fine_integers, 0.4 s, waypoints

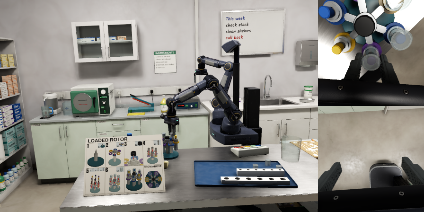R 170 -494 422, 1 -28 -96, -100 -4 0, 110. L 539 343 143, 0 0 -100, 59 -81 0, 31. Base. Camera 662 2105 690, -2 -98 -19, -100 3 -4
17003,-49422,42228,21095,-20346,2931,11000,53854,34293,14312,-29832,-9791,-9,3101,0,0,0

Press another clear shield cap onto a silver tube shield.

16935,-49379,42282,21183,-20248,2937,11000,53895,34269,14222,-29773,-9951,89,4401,3,-24,-3
